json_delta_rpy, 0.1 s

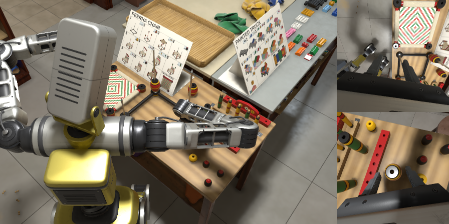R 258 -417 788, -10 -49 -87, -98 20 0, 68. L 441 51 992, 0 0 -100, 59 -81 0, 54. Base. Camera -477 -252 1899, 62 -1 -78, -1 -100 0

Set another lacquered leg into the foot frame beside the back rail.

{"right": {"position": {"x": -0.4, "y": -2.0, "z": -8.0}}}
